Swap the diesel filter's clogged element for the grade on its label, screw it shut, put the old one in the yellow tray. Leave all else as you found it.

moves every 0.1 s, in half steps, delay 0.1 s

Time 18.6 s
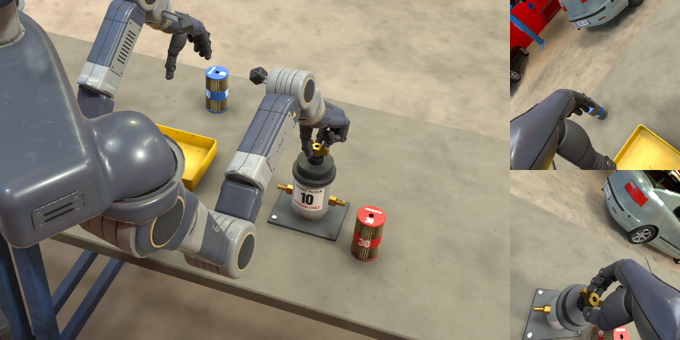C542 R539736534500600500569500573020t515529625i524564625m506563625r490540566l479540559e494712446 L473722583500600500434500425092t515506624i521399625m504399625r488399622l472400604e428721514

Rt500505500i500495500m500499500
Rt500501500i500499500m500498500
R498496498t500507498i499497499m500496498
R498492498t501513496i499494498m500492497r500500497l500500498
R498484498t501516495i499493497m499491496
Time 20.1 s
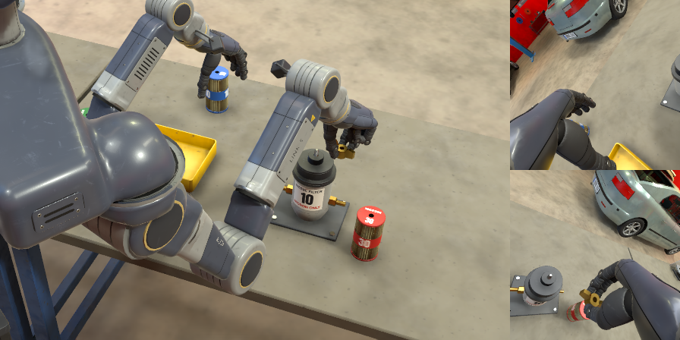C542 R549720511500600501575500566013t515532624i524560625m507561625r490541558l479540552e497714441 L494724567500600500425500434092t515506624i521399625m504399625r488399622l472400604e430722510

R538504410498510500500t500512496i499496498m499493497r500501499 L583506439500514500500
R541502408500510500500l500501499 L584506437500516498500
R541502408500510500500t500511497i499496499r500501499 L584506437500516498500
R539504408500510500500r500501499 L584508437500516500500
R538504410500510500500r500502499 L584506437500516498500
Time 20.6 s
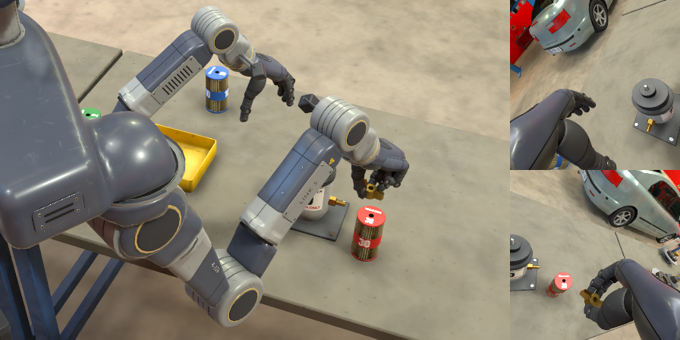C542 R559721487500600501581500559014t515532624i523560625m506561625r490542556l478542551e496719431 L517726550500600500416500446092t515506624i521399625m504399625r488399622l472400604e437719508

R538502410500510500500 L583508439500514498500
R538502410498510500500 L581510441500514498500
R534502421498508500500 L567532450500512498500
R527502436500506500500 L550562463498510500500
R514500462500504500500 L527574479498506500500
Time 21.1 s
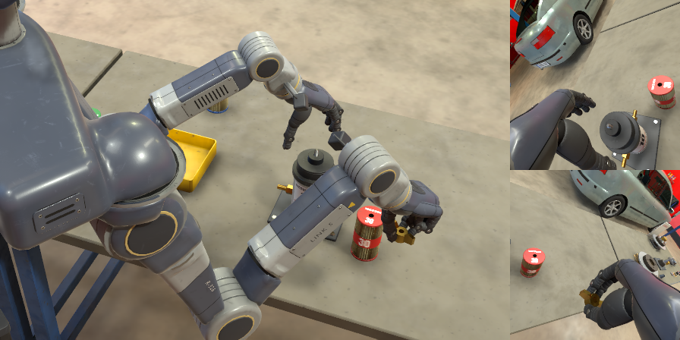C542 R568722465500600500585500552014t515532624i523560625m506561625r490543556l478542551e496722424 L536731536500600501410500456092t515506624i521399625m504399625r488399622l472400604e446715506

R502498488 L507568493500502498500
L496546501
hold
L496500501
hold
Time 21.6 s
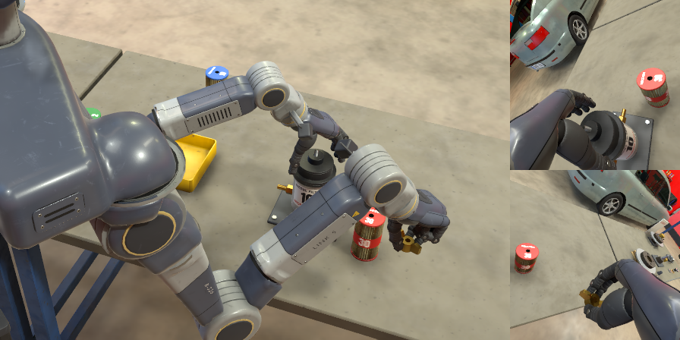C542 R570722460500600500586500551014t515532624i523560625m506561625r490543556l478542551e496722423 L540745533500600500409500459092t515506624i521399625m504399625r488399622l472400604e444717504

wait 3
R496498501 L496498501
hold
L496500501
hold
hold
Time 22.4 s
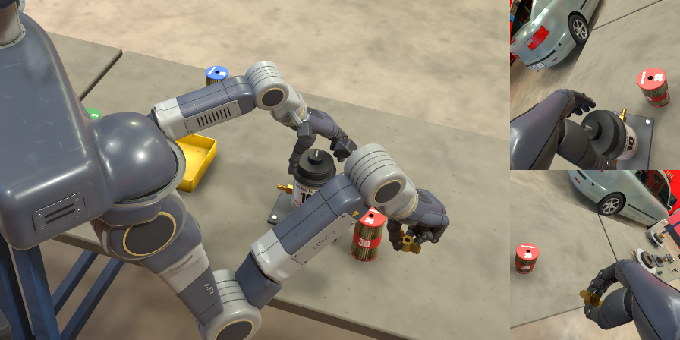C542 R570722460500600500586500551014t515532624i523560625m506561625r490543556l478542551e496722423 L540745533500600500409500459092t515506624i521399625m504399625r488399622l472400604e443717504

Lt500492500i500507500m500507500r500507500l500501501
Lt500487500i500512500m500512500r500512500l500505503
Lt500487500i500512500m500512500r500512500l501506503
Lt500499500i500501500m500502500r500506500l501509504
Lt500493500i500503500m500501500r500505500l500508503
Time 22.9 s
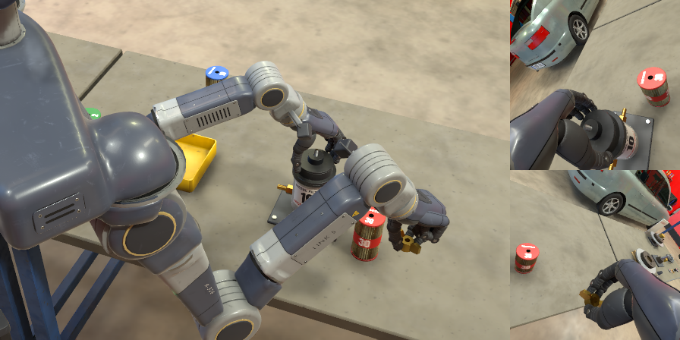C542 R570722460500600500586500551014t515532624i523560625m506561625r490543556l478542551e496722423 L540745533500600500409500459069t515494624i521410625m504410625r488411622l472405607e443717504

Lt500484500i500508501m500503500r500503500
Lt501476498i500513500m500507499r500503500l500504500
hold
L498496500i499513500m500508500r500502500l500501499
L498490500
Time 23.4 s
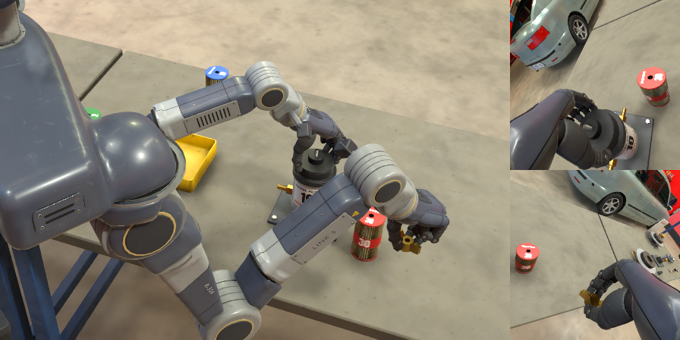C542 R570722460500600500586500551014t515532624i523560625m506561625r490543556l478542551e496722423 L540745533500600500409500459066t515491625i522411626m504410625r488415622l472414609e443717504

L498484500i499513500
L498478500m501508499
L498474500
L498468500
L498456500
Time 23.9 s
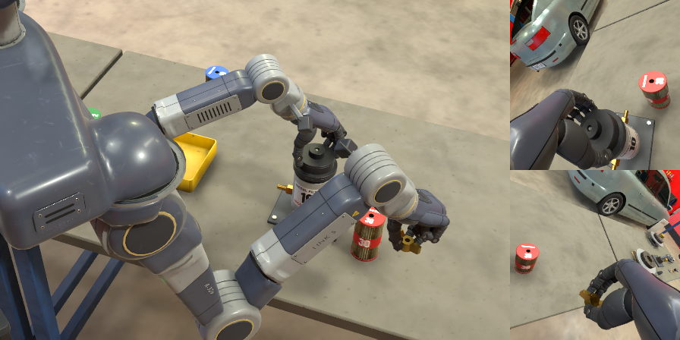C542 R570722460500600500586500551014t515532624i523560625m506561625r490543556l478542551e496722423 L540740533500600500409500459066t516491625i521411626m504410625r488416622l472414609e444716504

L496436501
L488422508
L473420521
L458444537
L445496552
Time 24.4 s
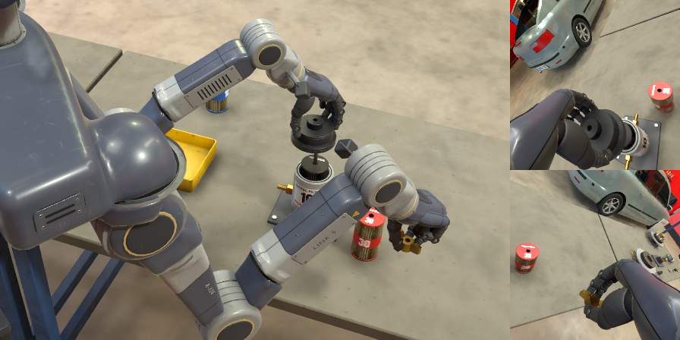C542 R570722460500600500586500551014t515532624i523560625m506561625r490543556l478542551e496722423 L536723536500600500409501459066t516491625i521411626m504410625r488416622l472414609e449713507

L437544559
L438566557
L443570552500502500500
L443570552
R498498500 L443572550
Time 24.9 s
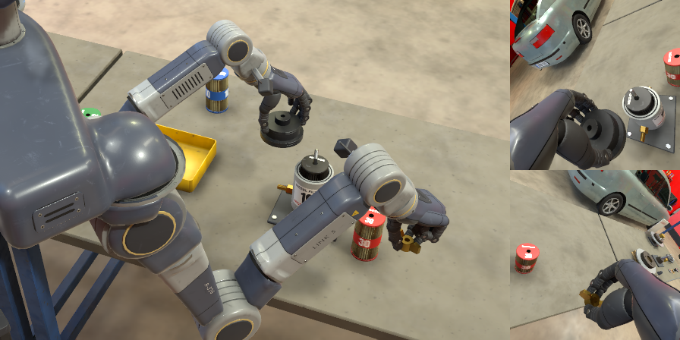C542 R570722461500600500586500551014t515532624i523560625m506561625r490543556l478542551e496722423 L523734550500600500409500459066t516491625i521411626m504410625r488416622l472414609e438719509

L445574550
L452578546t500479497r500503500
L463588533
L476594520
L488590508
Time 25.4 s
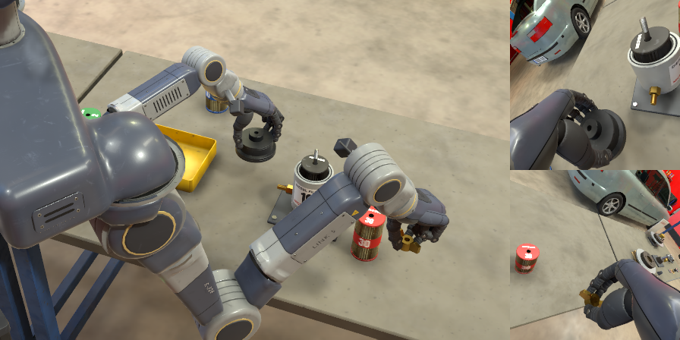C542 R570722461500600500586500551014t515532624i523560625m506561625r490543556l478542551e496722423 L510756563500600500409500460066t516491624i521411626m504410625r487416622l472414609e428723507

L496576501
L498552498
L498526498
L498508498
hold
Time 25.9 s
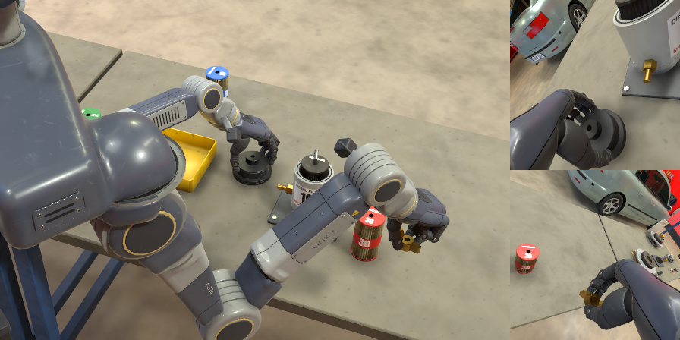C542 R570722461500600500586500551014t515532624i523560625m506561625r490543556l478542551e496722423 L509775564500600500409500459066t516491624i521411626m504410625r487416622l472414609e425724506

hold
hold
hold
L500498498
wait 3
Lt499487500i499508500m500505500r501501500
Lt500498500i500501500m500501500r500501500
Lt500501500i500499500m500499500r500499500l500499500
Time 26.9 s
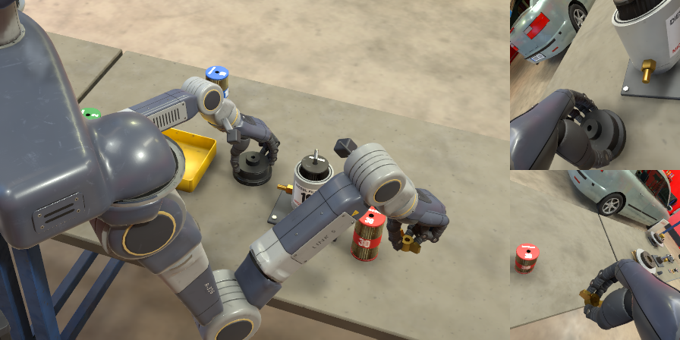C542 R570722461500600500586500551014t515532624i523560625m506561625r490543556l478542551e496722423 L509775564500600500409500459066t515492624i521411626m504410625r488416622l472414609e425724506

Lt500502500i500497500m500497500r500497500l500498500
Lt500503500i500496500m500496500r500495500l501498500
Lt500508500i500494500m500494500r500491500l500492498
Lt500510500i500493500m500494500r500489500l500489497
Lt500507500i500497500m500497500r500491500
Ll500497499
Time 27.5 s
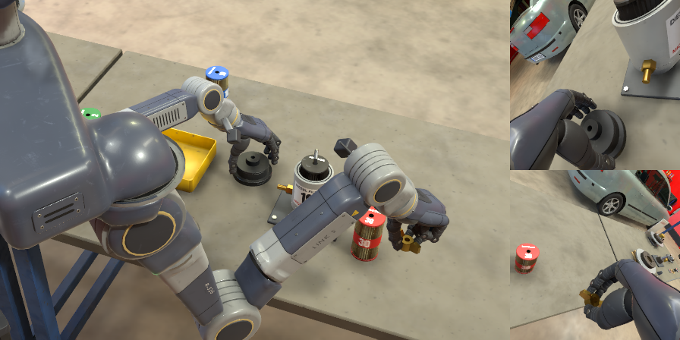C542 R570722461500600500586500551014t515532624i523560625m506561625r490543556l478542551e496722423 L509774564500600500409500459083t516501624i522403626m504403625r487407622l472405607e425724506

hold
L500486498
L500454498
L508424491
L523414476
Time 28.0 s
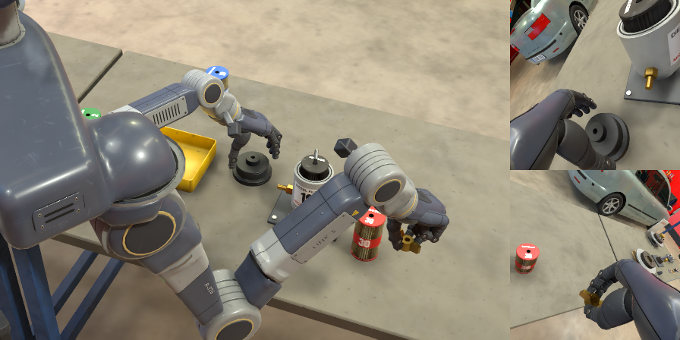C542 R570722461500600500586500551014t515532624i523560625m506561625r490543556l478542551e496722423 L510770564500600500409500459086t515504624i522403626m504402625r487402622l472402606e425724506

L539416459
L554424445
L561432441
L563436439
L561438439
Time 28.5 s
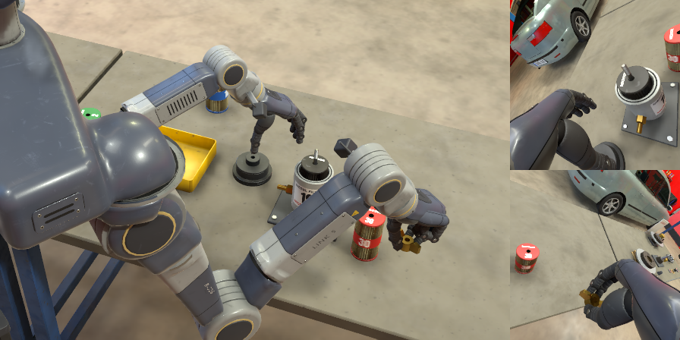C542 R570722461500600500586500551014t515532624i523560625m506561625r490543556l478542551e496722423 L523748551500600500409500459086t515504624i522403626m504402625r487402622l472402606e432722507

L561438439e554474494
L559452440500498500500
L554486445
L541524459
L520552480
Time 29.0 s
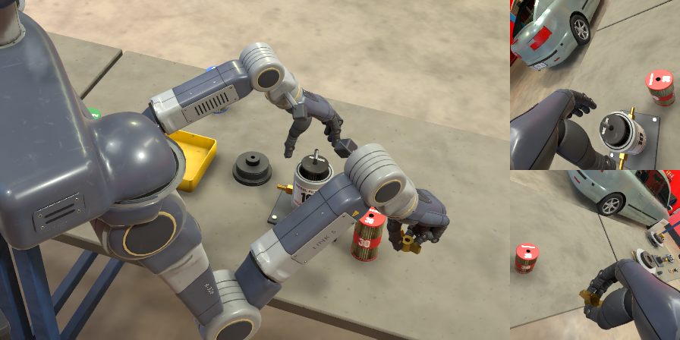C542 R570722460500600500586500551014t515532624i523560625m506561625r490543556l478542551e496722423 L538738535500600500409500458086t515504624i522403626m504402625r487402622l472402606e445716505

L503556495
L496532499
hold
hold
hold
hold
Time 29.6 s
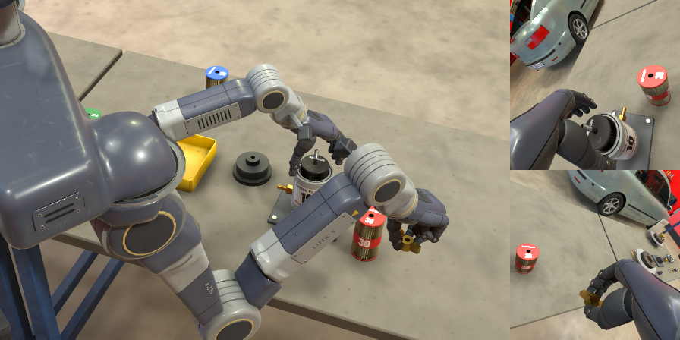C542 R570722461500600500586500551014t515532624i523560625m506561625r490543556l478542551e496722423 L540747534500600500409500458086t515504624i522403626m504402625r487402622l472402606e443717503

L496500501
hold
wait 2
Lt500493500i499506500m500506500r500506500l500505502
Lt500488500i499511500m500512500r500511500l500509504
Lt499488500i500510500m500512500r500511500
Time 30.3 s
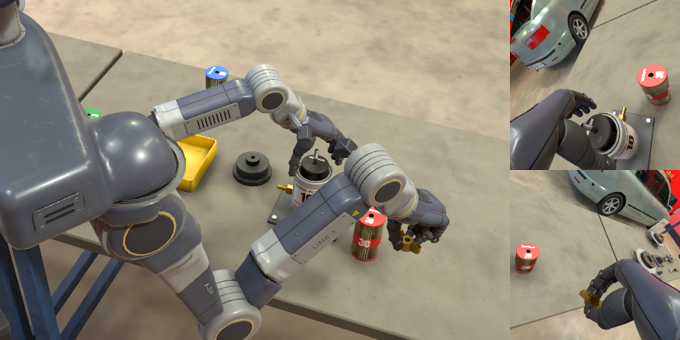C542 R570722461500600500586500551014t515532624i523560625m506561625r490543556l478542551e496722423 L540747534500600500409500458086t515504624i521403626m504403625r487402622l472402606e443717503

Lt499489500i500510500m500512500r500511500l500510502
Lt500489500i500510500m500512500r500512500l500513500
Lt500490500i500510500m500505500r500510500
Lt500502500i500505500m500501500r500505500l500503499
Lt500496499i500502499m500502499r500504500l500503500
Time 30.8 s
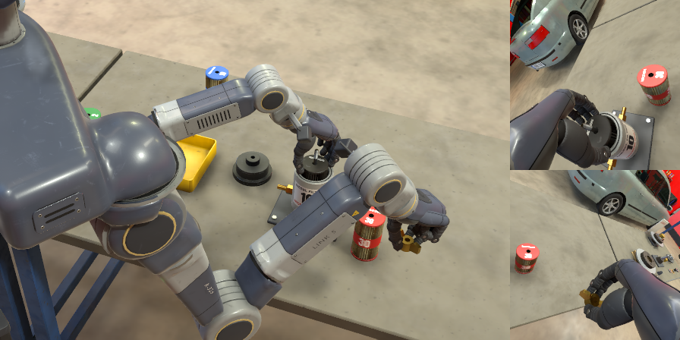C542 R570722461500600500586500551014t515532624i523560625m506561625r490543556l478542551e496722423 L540747534500600500409500458051t515487625i521421626m504421626r487423622l472422609e443717503

Lt501487498i500506499m500505499
Lt502478496i500509498m500506498
L498494500i500511499m500507499
L498484500t501478496i499513498m501509498r500503500l500502500
L498468500
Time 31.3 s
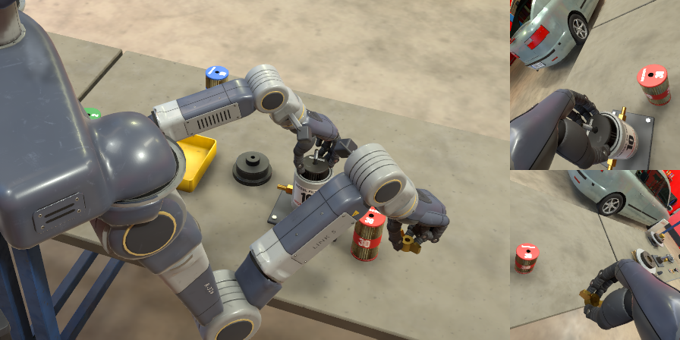C542 R570722461500600500586500551014t515532624i523560625m506561625r490543556l478542551e496722423 L540747534500600500409500458049t516485624i521421625m504421625r487426622l472425609e443717503

L496444499t500480497m501510498
L496420499
L498404500
L498398500
L498394500
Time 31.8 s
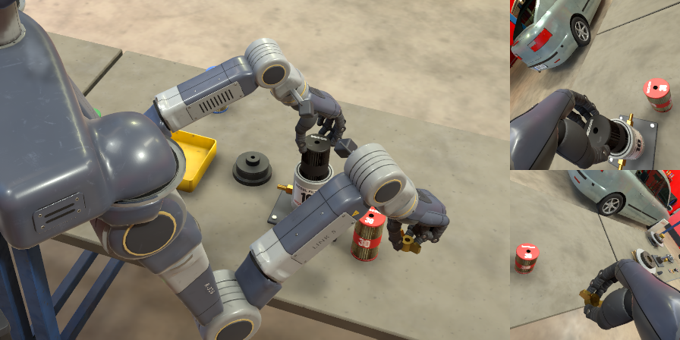C542 R570722461500600500586500551014t515532624i523560625m506561625r490543556l478542551e496722423 L540733534500600500409500458048t515485624i521422625m504422625r487429622l472426609e448714505

L496394501
L491396502
L478414510
L447458522
L422502534498498500500
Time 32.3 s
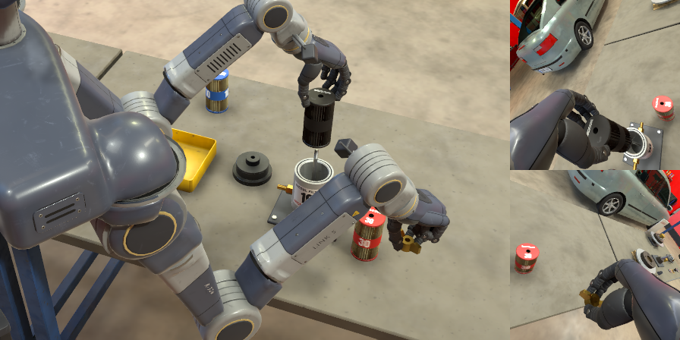C542 R570722460500600500586500551014t515532624i523560625m506561625r490543556l478542551e496722423 L538704535500600501409500459048t515485624i521422625m504422625r487429622l472426609e458704509

L411532539
L411542539500498500500
L413546538
L413546538500498500500
L413546536
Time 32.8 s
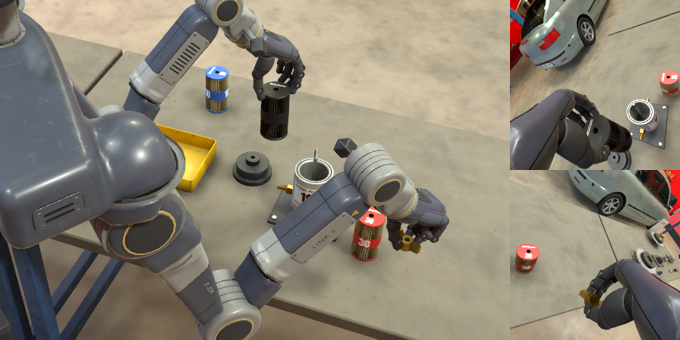C542 R570722461500600500586500551014t515532624i523560625m506561625r490543556l478542551e496722423 L516711545501600500410501457048t515485624i521422625m504422625r487429622l472426609e444715510

L413544536500498502500
L415544538
L415544538500498500500
L413546536500496500500
L413544536
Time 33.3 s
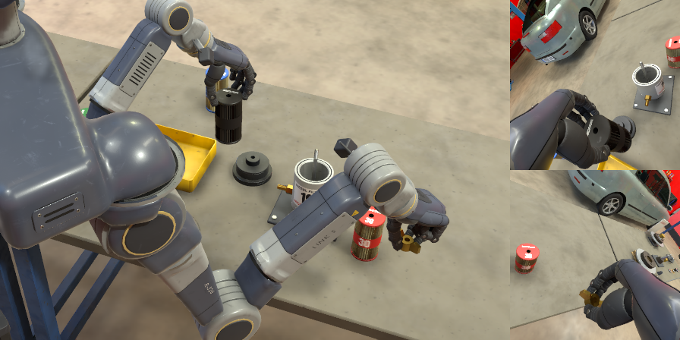C542 R570722461500600500586500551014t515532624i523560625m506561625r490543556l478542551e496722423 L493723556501600500410501456048t515485624i521422625m504422625r487429622l472426609e428723506

L413544536500498502500
L415544538
L415546538500498500500
L420542535
L431536527500498500500
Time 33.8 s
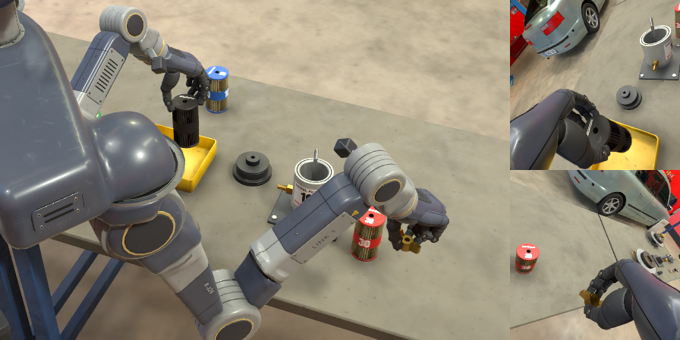C542 R570722461500600500586500551014t515532624i523560625m506561625r490543556l478542551e496722423 L471736567500600500411500454048t515485624i521422625m504422625r487429622l472426609e416727501

L449526519
L474512509
hold
hold
hold
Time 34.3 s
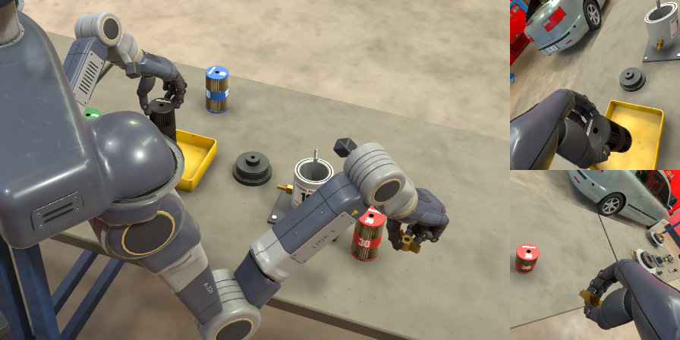C542 R570722461500600500586500551014t515532624i523560625m506561625r490543556l478542551e496722423 L460742572501600500412500453048t515485624i521422625m504422625r487429622l472426609e414727499

hold
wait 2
L500498498
Rt499512496m500494497
hold
hold
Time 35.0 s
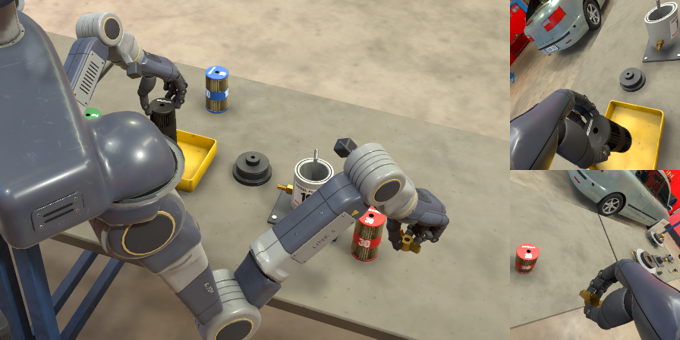C542 R570722461500600500586500551014t515532624i523560625m506561625r490543556l478542551e496722423 L460742572500600500412500453048t515485624i521422625m504422625r487429622l472426609e414727499

L498522498
L498546498
Rt502511497 L498554498
L498550498
L498536498
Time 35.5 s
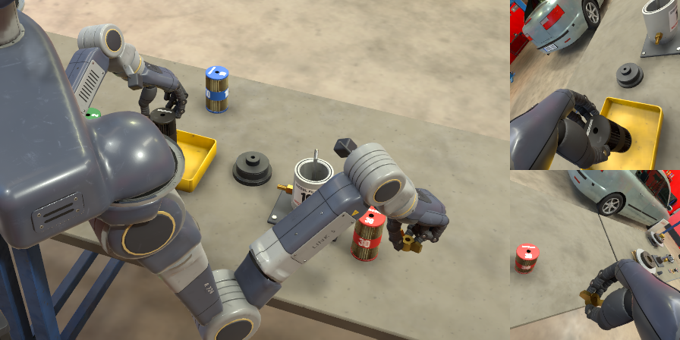C542 R570722461500600500586500551013t514532624i523560625m506562625r490543556l478542551e496722423 L460750572500600499412500453048t515485624i521422625m504422625r487429622l472426609e411728496

L498522498
hold
hold
hold
L498500500
hold
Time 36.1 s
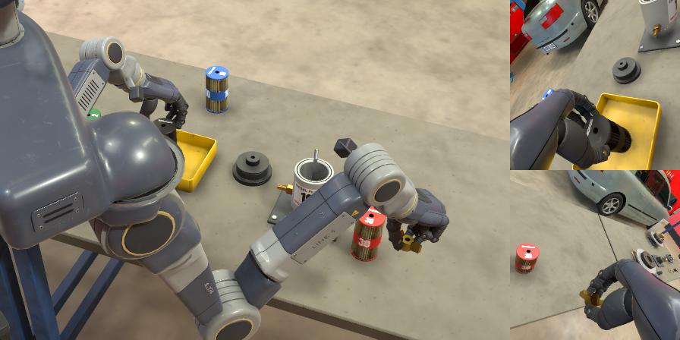C542 R570722461500600500586500551014t514532624i523560625m506562625r490543556l478542551e496722423 L460756572500600500412500453048t515485624i521422625m504422625r487429622l472426609e410728494

Lt500489498i500506499m500504499
Lt499500500i500500501m500501500
Lt500501500i500498500m500499500r500498500l500498500
Lt500502500i500497500m500497500r500497500l500497500
Lt500503500i500496500m500496500r500495500l500495500
Lt500508500i500493500m500492500r500488500l500488500
Lt500514500i500487500m500487500r500484501l500482498
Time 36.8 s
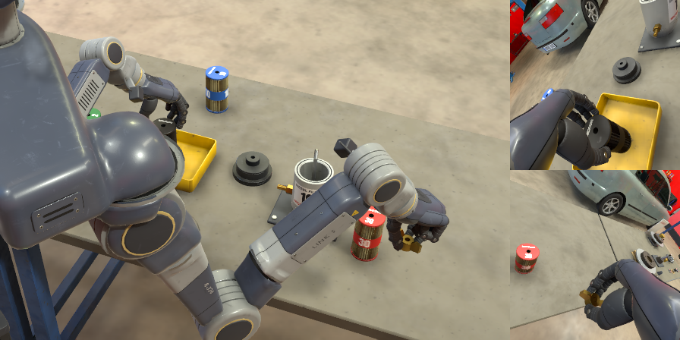C542 R570722461500600500586500551014t514532624i523560625m506562625r490543556l478542551e496722423 L460756572500600500412500453054t515488624i521419626m504419625r487427622l472424609e410728494

Lt500511500r500485500
Lt500506500r500489499
Lt500501500l500498499
L498482500
L500450502
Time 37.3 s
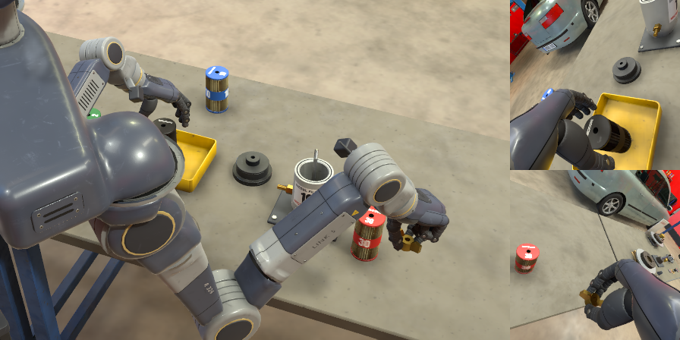C542 R570722461500600500586500551014t514532624i523560625m506562625r490543556l478542551e496722423 L460756572500600500412500453080t515501624i521406626m504406625r487406622l472405607e410728494

L509436518502494500500
L522444545500486500500l501500500
L533464570500480500500
Rt503511497i499495498 L538488585500476500500
L542502588500474500500
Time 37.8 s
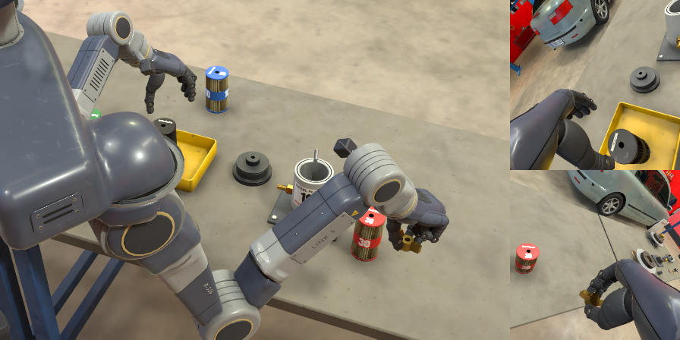C542 R570722461500600500586500551014t514532624i523560625m506562625r490543556l478542551e496722423 L465744581500600500417500445080t515501624i521406626m504406625r487405621l472405607e418726504

L544506588500474500500
L544506588502474500500
L543506590502474498500
L541506590502474498500
L541506590502474500500
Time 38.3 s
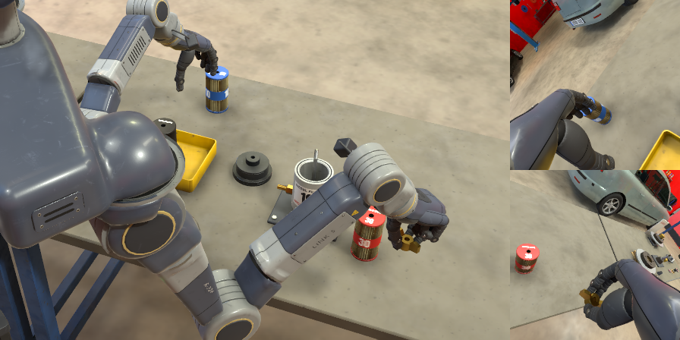C542 R570722461500600500586500551014t516532624i523560625m506561625r490543556l478542551e496722423 L477745605500600499432499426080t515501624i521406626m504406625r487405621l473405607e430718520

Rt500511497m500494498 L539506581502476500500
L534504568504480499500
L522502545504488499500
L509500518502494500500
L500500502
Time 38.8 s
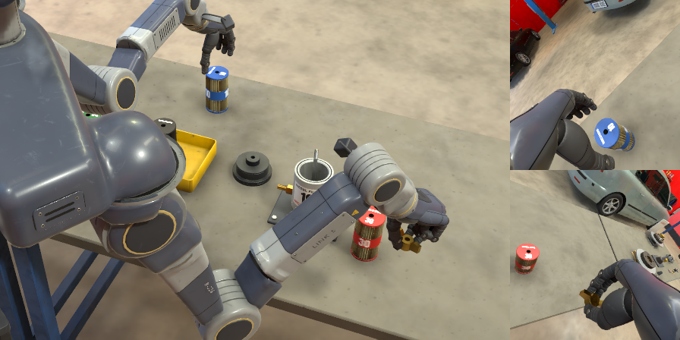C542 R570722461500600500586500551014t515532624i523560625m506562625r490543556l478542551e496722423 L487747624500600499447500415080t515501624i521406626m504406625r487405621l473405607e439705534

hold
hold
hold
hold
L498500498
L498500498
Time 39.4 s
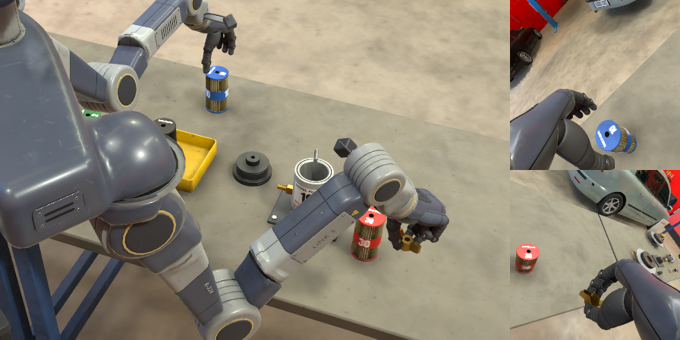C542 R570722461500600500586500551014t515532624i523560625m506562625r490543556l478542551e496722423 L488747626500600500448500414080t515501624i521406626m504406625r487405621l473405607e439704535

hold
hold
L498518498
L498538498
L498546498
L498540498
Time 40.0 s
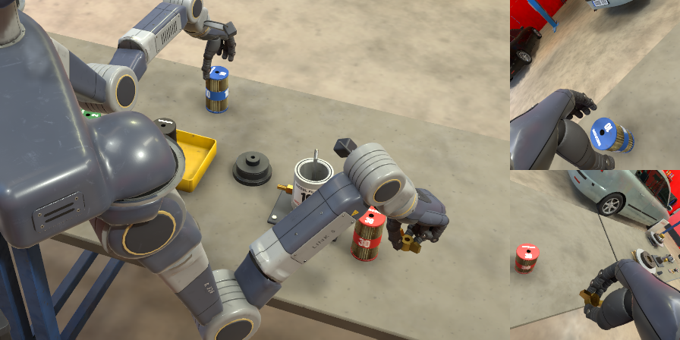C542 R570722461500600500586500551014t515532624i523560625m506562625r490543556l478542551e496722423 L488753625500600500448500414080t515501624i521406626m504406625r487405621l473405607e439705534

L499522496
hold
L500498498
hold
hold
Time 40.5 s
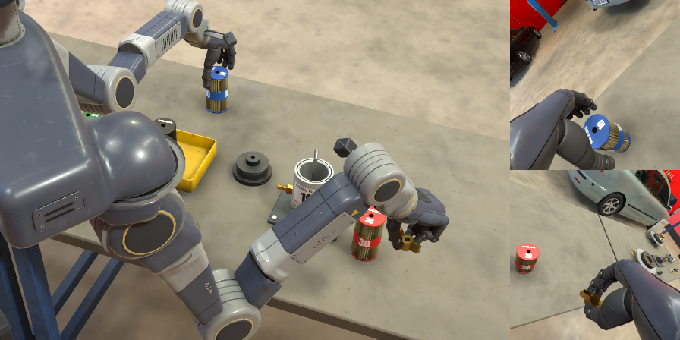C542 R570722461500600500586500551014t515532624i523560625m506562625r490543556l478542551e496722423 L488757625500600500448500414080t515501624i521406626m504406625r487405621l473405607e438705534

hold
hold
L498496498
L498494498
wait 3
Lt500492500i500508500m500508500r500509500l500515502
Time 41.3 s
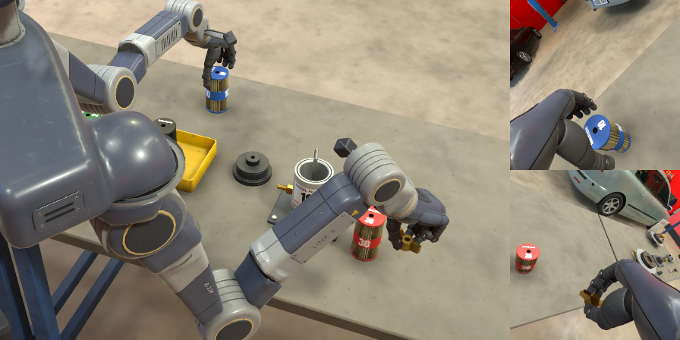C542 R570722461500600500586500551014t515532624i523560625m506562625r490543556l478542551e496722423 L488757625500600500448500414080t515501624i521406626m504406625r487405621l473405607e438705534

Lt500488500i500511500m500512500r500512500l500518502
Lt500488500i500511500m500512500r500512500l500514501
Lt500489500i500511500m500512500r500512500
Lt500499500i500501500m500501500r500505500l500498500
Lt500493499i500503499m500502499r500504500l500499500
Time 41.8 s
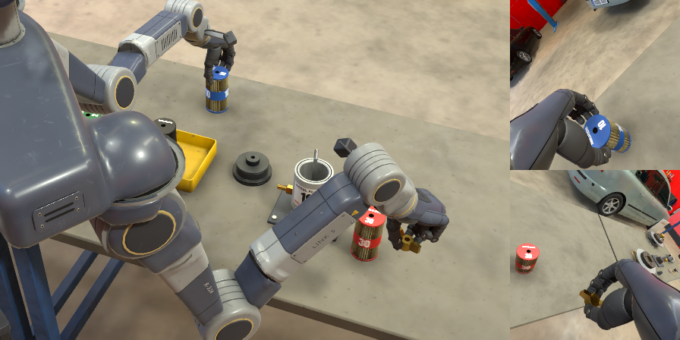C542 R570722461500600500586500551014t515532624i523560625m506562625r490543556l478542551e496722423 L488757625500600500448500414053t515488624i521419626m504420626r487420622l473422609e438705534

Lt501485498i499506499m500503499
Lt501479497i499510499m500506499
L499478496t501482497
L502444492t501480496i500513498m501510498r500503500l500504500
L513424474500506498500i500514498r500504500
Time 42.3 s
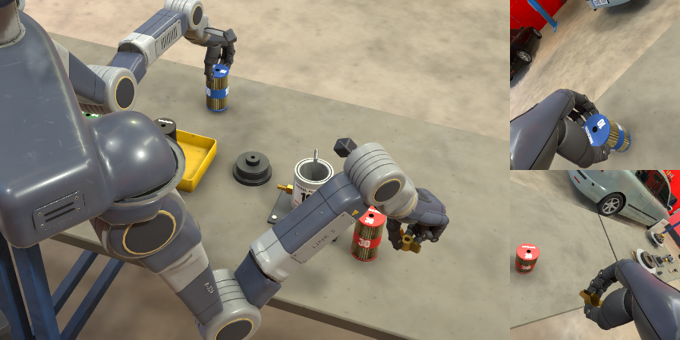C542 R570722461500600500586500551014t515532624i523560625m506562625r490543556l478542551e496722423 L488754625500600500448500414049t515483624i521420625m503419625r487424622l473421609e438706534

L529426447500510500500
L541440425500514500500e520516463
L550452412500516500500
L553460408500518500500
L552462410500518500500
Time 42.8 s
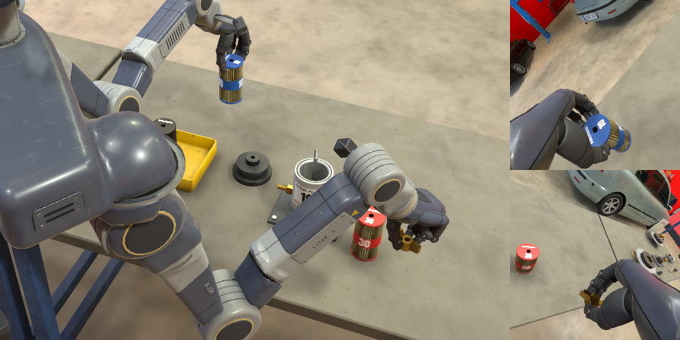C542 R570722461500600500586500551014t515532624i523560625m506562625r490543556l478542551e496722423 L497737608501600501439501421049t515484624i521421625m504420625r487428622l473425609e441709526

L550462410498516500500
L550460410498516502500
L552460410500518502500
L552460410500518500500
L552460410498516500500
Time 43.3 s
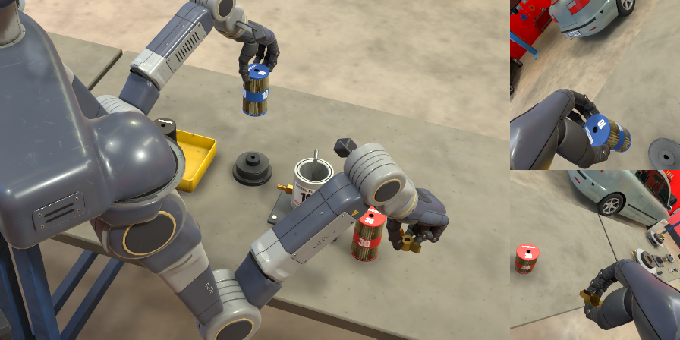C542 R570722461500600500586500551014t515532624i523560625m506562625r490543556l478542551e496722423 L511727584500600501427501432049t515484624i521421625m504420625r487428622l473425609e444712517

L550460412498516500500
L550460412500518500500
L550460412500518500500
L550460412498516500500
L550460412498516500500
